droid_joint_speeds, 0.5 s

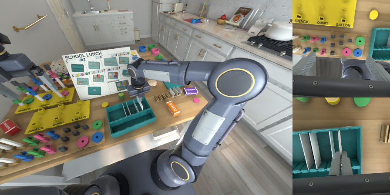R joints -22 17 6 99 -22 71 30, 415 -104 93, 6 0 -100, 9 -100 0, 2. L joints -18 9 -5 61 -20 112 5, 401 274 297, 0 0 -100, 0 -100 0, 110. Torso joints 392. Base. Head -19 49. Camera 46 -24 543, 62 -21 -75, -32 -95 0

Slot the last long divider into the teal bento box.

[0.01, 0.01, 0.00, 0.04, 0.00, -0.04, 0.00, 1.00, 0.00, 0.00, 0.00, 0.00, 0.00, 0.00, 0.00, 0.00, 0.000, 0.000, 0.000, 0.000, 0.00, 0.00]
